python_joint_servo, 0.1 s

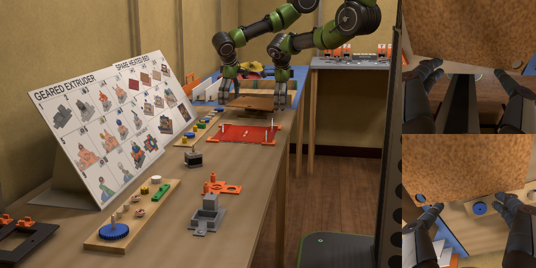R joints -24 26 44 -31 -94 -48, 534 -84 60, 2 1 -100, 24 97 2, 94, tips 0 -56 145, 12 55 147, -12 54 147. L joints -40 -7 85 37 -59 113, 323 -53 54, -1 1 -100, -6 -100 -1, 94, tips 0 56 146, 12 -55 146, -12 -55 146. Torso joints 838. Base. Camera 142 1695 444, 27 -92 -28, -96 -27 -2
right.servo_j([-0.412, 0.455, 0.761, -0.537, -1.648, -0.833])
right.gripper.move(0.094)
right.move_thumb(0.000, -0.056, 0.145)
right.move_index(0.012, 0.055, 0.147)
right.move_middle(-0.012, 0.054, 0.147)
left.servo_j([-0.695, -0.116, 1.490, 0.642, -1.031, 1.970])
left.gripper.move(0.094)
left.move_thumb(0.000, 0.056, 0.146)
left.move_index(0.012, -0.055, 0.146)
left.move_middle(-0.012, -0.055, 0.146)
torso.move(0.838)
base.move(0.000, 0.000, 0.000)

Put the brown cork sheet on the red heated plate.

right.servo_j([-0.373, 0.452, 0.775, -0.469, -1.733, -0.738])
right.gripper.move(0.096)
right.move_thumb(0.000, -0.058, 0.145)
right.move_middle(-0.012, 0.055, 0.147)
left.servo_j([-0.610, -0.099, 1.500, 0.683, -1.200, 1.746])
left.move_thumb(0.000, 0.057, 0.145)
left.move_index(0.012, -0.055, 0.147)
left.move_middle(-0.012, -0.055, 0.147)
